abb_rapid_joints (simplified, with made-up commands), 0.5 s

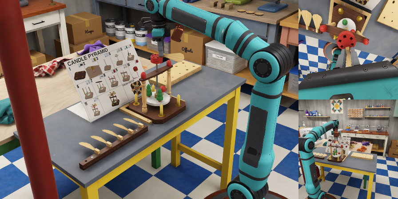R joints 1 -7 88 -3 102 148, 560 -16 297, -6 -4 -100, 52 -85 1, 15. Base. Camera -463 1129 904, 61 -63 -48, -73 -68 -3
MoveAbsJ [0.7,-6.8,88.3,-2.6,101.7,147.6], v10, fine, tool0;
g_MoveTo 15.1;
Set_base [0.0,0.0,0.0];

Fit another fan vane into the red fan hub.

MoveAbsJ [0.4,-5.6,82.6,-2.9,106.1,144.6], v80, fine, tool0;
g_MoveTo 15.4;
Set_base [-0.2,-0.1,0.0];
